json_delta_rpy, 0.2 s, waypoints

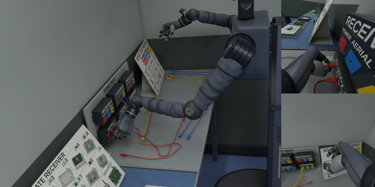R 533 -276 386, 41 52 -75, 89 -40 21, 13, tips 15 27 124, 15 66 126, 6 44 74, -10 40 66, -21 39 60. L 690 317 64, 66 13 -74, 23 -97 3, 0, tips 14 -39 124, 16 -59 126, 7 -45 63, -10 -43 56, -22 -42 51. Base. Camera -4 1568 953, 34 -84 -43, -94 -30 -15

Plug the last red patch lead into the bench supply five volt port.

{"right": {"position": {"x": 2.3, "y": -0.5, "z": -1.2}, "rotation": {"roll": 0.0, "pitch": 0.1, "yaw": 0.0}, "grip": 0.14, "thumb": {"thumb_x": 0.4, "thumb_y": 0.3, "thumb_z": 0.4}, "index": {"index_x": -0.6, "index_y": 0.5, "index_z": -0.2}, "middle": {"middle_x": -0.1, "middle_y": 0.1, "middle_z": 0.1}, "ring": {"ring_x": -0.1, "ring_y": 0.3, "ring_z": -0.6}, "little": {"little_x": 0.4, "little_y": 0.5, "little_z": -0.4}}, "left": {"position": {"x": -1.3, "y": -0.1, "z": -1.1}, "rotation": {"roll": 0.0, "pitch": -0.3, "yaw": -0.3}, "thumb": {"thumb_x": 9.9, "thumb_y": -29.1, "thumb_z": -14.0}, "index": {"index_x": 6.2, "index_y": 32.7, "index_z": -16.2}, "middle": {"middle_x": 0.0, "middle_y": 0.2, "middle_z": 0.2}, "ring": {"ring_x": -0.3, "ring_y": -0.1, "ring_z": -0.2}, "little": {"little_x": 0.4, "little_y": 0.0, "little_z": -0.1}}, "base": {"forward": -0.1, "left": 0.0, "turn_left": 0.0}}
